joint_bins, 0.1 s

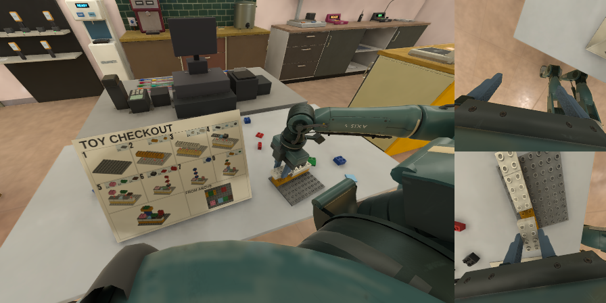R joints 107 89 -122 129 -99 79 -44, 312 -365 74, 1 -1 -100, -100 10 -1, 30. L joints 104 99 -78 131 106 -111 34, 261 400 247, 0 0 -100, 0 -100 0, 110. Torso joints 352. Base. Head -29 45. Camera 101 -39 503, 62 -34 -70, -48 -88 0

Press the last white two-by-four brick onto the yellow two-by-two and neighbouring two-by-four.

125 130 127 129 124 125 124 1 128 128 128 128 128 128 128 255 128 128 128 128 128 128
